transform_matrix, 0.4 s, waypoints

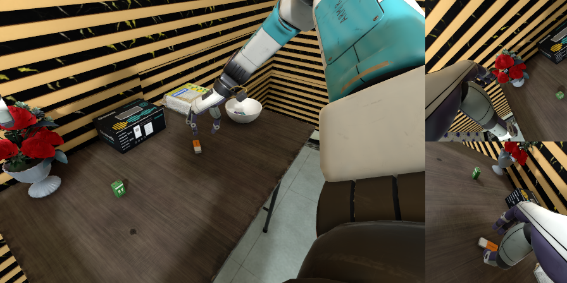R 482 -512 98, -1 0 -100, 74 68 0, 41, tips 15 19 122, 21 76 123, 4 75 123, -12 75 120, -28 79 107. L 534 -100 353, 0 0 -100, -100 0 0, 93, tips 15 10 122, 21 -103 119, 4 -105 123, -13 -106 119, -28 -102 98. Camera 114 -69 503, 47 -63 -62, -80 -60 0
right matrix: -0.677 0.736 -0.006 0.482 0.736 0.677 0.003 -0.512 0.006 -0.002 -1.000 0.098; gripper: 0.041; thumb: 0.015 0.019 0.122; index: 0.021 0.076 0.123; middle: 0.004 0.075 0.123; ring: -0.012 0.075 0.120; little: -0.028 0.079 0.107
left matrix: 0.000 -1.000 0.000 0.534 -1.000 0.000 -0.001 -0.100 0.001 0.000 -1.000 0.353; gripper: 0.093; thumb: 0.015 0.010 0.122; index: 0.021 -0.103 0.119; middle: 0.004 -0.105 0.123; ring: -0.013 -0.106 0.119; little: -0.028 -0.102 0.098

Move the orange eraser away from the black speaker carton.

right matrix: -0.763 0.646 0.004 0.512 0.646 0.763 -0.002 -0.528 -0.004 0.001 -1.000 0.077; gripper: 0.031; thumb: 0.016 0.028 0.120; index: 0.021 0.069 0.122; middle: 0.004 0.071 0.122; little: -0.028 0.076 0.107
left matrix: 0.000 -1.000 -0.001 0.534 -1.000 0.000 0.000 -0.100 0.000 0.001 -1.000 0.353
